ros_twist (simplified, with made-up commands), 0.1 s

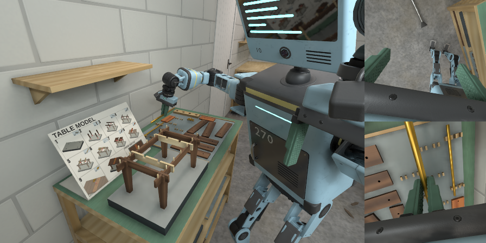R 343 -570 182, 15 -18 -97, 61 -76 23, 9. L 400 318 441, 0 0 -100, 0 -100 0, 110. Base. Camera 662 416 621, -37 -83 -43, -92 40 1

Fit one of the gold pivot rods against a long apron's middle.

right_twist: {linear: {x: -0.011, y: 0.207, z: 0.108}, angular: {x: -0.03, y: -0.02, z: 0.05}}
right_gripper: {position: 0.000}
left_twist: {linear: {x: 0.000, y: 0.000, z: 0.000}, angular: {x: 0.00, y: 0.00, z: 0.00}}
left_gripper: {position: 0.110}
cmd_vel: {linear: {x: 0.000, y: 0.000}, angular: {z: 0.00}}
